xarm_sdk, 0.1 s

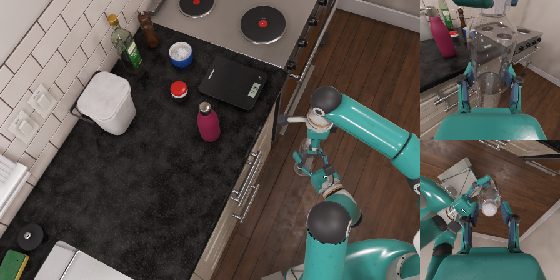R 501 27 237, 0 0 -100, 91 -40 0, 47. L 511 29 130, 98 10 -14, 10 -100 0, 57. Camera 120 361 1342, 40 -5 -91, -32 -94 -9
right.set_servo_cartesian([501.5, 27.4, 236.9, -179.9, 0.0, 66.2])
right.set_gripper_position(418)
left.set_servo_cartesian([510.6, 28.6, 130.0, -179.8, -81.7, 5.5])
left.set_gripper_position(503)

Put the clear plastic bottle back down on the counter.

right.set_servo_cartesian([501.8, 28.3, 237.6, -179.9, 0.0, 65.9])
right.set_gripper_position(463)
left.set_servo_cartesian([510.7, 28.4, 130.3, -180.0, -81.8, 5.6])
left.set_gripper_position(418)
